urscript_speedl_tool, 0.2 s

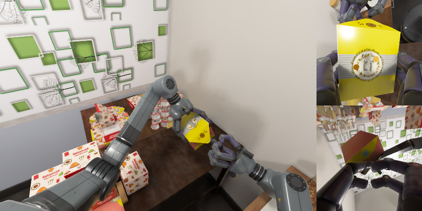R 227 500 409, -73 -10 68, -66 -14 -74, 0, tips 0 0 176, 22 14 130, -22 13 130, -22 -13 130. L 178 518 498, 56 80 -21, -80 45 -41, 112, tips 22 69 177, 22 -63 177, -22 -63 177, -22 67 176. Camera 821, 0 60 80, 100 0 0

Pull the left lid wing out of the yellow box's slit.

speedl(in_tool([-0.008, 0.001, 0.002, 0.00, 0.00, 0.00]), a=5) # right
rq_move(255) # right
set_thumb([0.000, 0.000, 0.000]) # right
set_index([0.000, 0.000, 0.000]) # right
set_middle([0.000, 0.000, 0.000]) # right
set_ring([0.000, 0.000, 0.000]) # right
speedl(in_tool([0.000, 0.000, 0.000, 0.00, 0.00, 0.00]), a=5) # left
rq_move(91) # left
set_thumb([0.000, 0.000, 0.000]) # left
set_index([0.000, 0.000, 0.000]) # left
set_middle([0.000, 0.000, 0.000]) # left
set_ring([0.000, 0.000, 0.000]) # left
